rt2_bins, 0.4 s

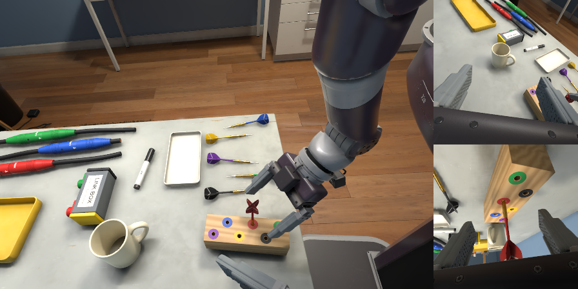R 361 -26 109, 60 28 -75, -42 91 0, 91. L 447 171 296, 73 -47 -50, -57 -82 -4, 94. Camera 403 194 593, 10 -63 -77, -99 -6 -8

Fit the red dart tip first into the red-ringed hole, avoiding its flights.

0 119 124 193 128 127 128 0 128 128 128 128 128 128 0
